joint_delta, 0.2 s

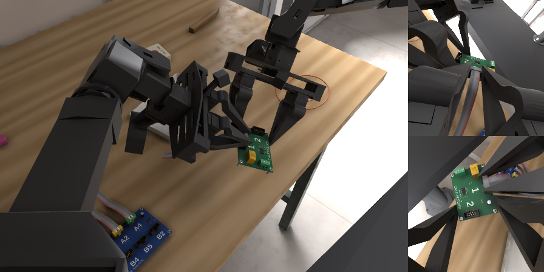R joints 47 31 70 40 66 70, 352 15 137, -24 60 -77, 62 70 35, 54. L joints 38 28 75 52 83 78, 345 49 159, -49 -61 -62, -78 63 0, 16. Camera 136 309 530, 49 -44 -75, -64 -77 3

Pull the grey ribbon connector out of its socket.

R500500500499497500490 L499500500501499500490
